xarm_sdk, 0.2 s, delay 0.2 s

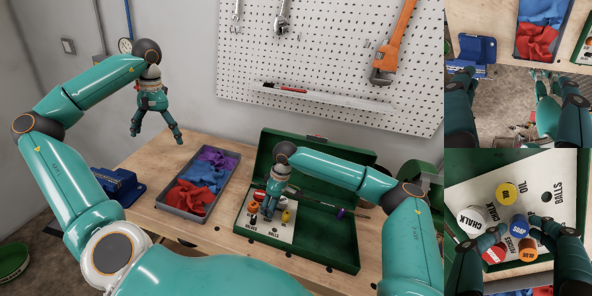R 475 -25 53, 0 0 -100, -95 31 0, 33, tips 0 -26 146, 12 25 147, -12 25 146. L 416 357 297, 0 0 -100, 0 -100 0, 126, tips 0 75 145, 12 -74 147, -12 -74 147. Base. Camera -119 7 665, 81 22 -55, 29 -96 5
right.set_servo_cartesian([475.4, -24.6, 53.2, 179.9, 0.2, -108.3])
right.set_gripper_position(226)
right.move_thumb(0.0, -25.7, 145.7)
right.move_index(11.5, 24.7, 146.8)
right.move_middle(-11.5, 25.1, 146.4)
left.set_servo_cartesian([416.1, 357.1, 297.0, 179.8, -0.1, 0.1])
left.set_gripper_position(850)
left.move_thumb(0.0, 75.1, 145.4)
left.move_index(11.5, -74.1, 146.5)
left.move_middle(-11.5, -74.1, 146.5)
base.move(0.0, 0.0, 0.0)

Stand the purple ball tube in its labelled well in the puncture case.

right.set_servo_cartesian([475.6, -25.6, 74.3, 179.9, 0.2, -108.3])
right.move_thumb(0.0, -25.8, 145.7)
right.move_index(11.5, 24.8, 146.7)
right.move_middle(-11.5, 24.7, 146.3)
base.move(-0.1, -0.2, 0.0)
